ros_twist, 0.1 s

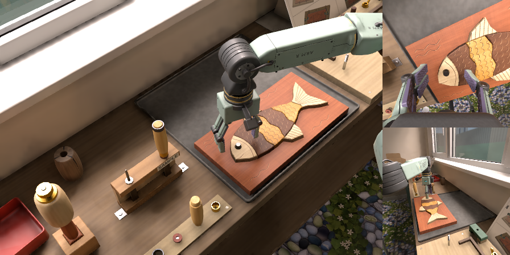R 577 202 67, -1 0 -100, 2 -100 0, 80. Base. Camera -25 446 876, 63 -14 -76, -29 -95 -7

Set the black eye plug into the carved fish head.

twist: {linear: {x: -0.015, y: -0.002, z: 0.145}, angular: {x: 0.20, y: -0.29, z: 0.00}}
gripper: {position: 0.080}
cmd_vel: {linear: {x: 0.000, y: 0.000}, angular: {z: 0.00}}
